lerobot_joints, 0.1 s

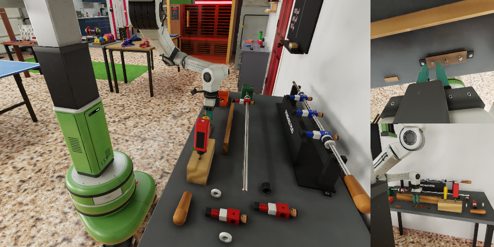R joints -100 58 116 122 -49 -88 -30, 576 110 873, 0 0 -100, 0 -100 0, 22. Torso joints 544. Base. Camera 693 -782 1366, -23 83 -50, 96 26 0
{"j1.pos": -99.6, "j2.pos": 57.9, "j3.pos": 116.1, "j4.pos": 121.8, "j5.pos": -49.4, "j6.pos": -87.9, "j7.pos": -30.4, "grip.pos": 23, "t1.pos": 544.5, "forward.pos": 0.0, "left.pos": 0.0, "turn_left.pos": 0.0}

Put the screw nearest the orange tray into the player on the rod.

{"j1.pos": -99.9, "j2.pos": 57.5, "j3.pos": 117.2, "j4.pos": 120.9, "j5.pos": -48.6, "j6.pos": -87.0, "j7.pos": -30.2, "grip.pos": 23, "t1.pos": 544.5, "forward.pos": 0.0, "left.pos": 0.0, "turn_left.pos": 0.0}
